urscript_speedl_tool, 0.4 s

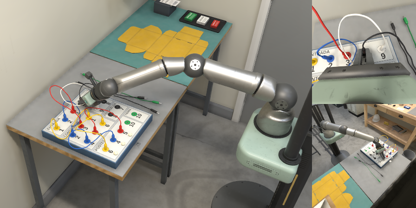R -268 1218 1362, -60 70 39, 55 0 84, 11. Camera 1284, 4 67 74, 100 -6 0

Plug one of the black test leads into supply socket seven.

speedl(in_tool([-0.026, -0.001, 0.021, -0.01, -0.01, 0.01]), a=5)
rq_move(255)
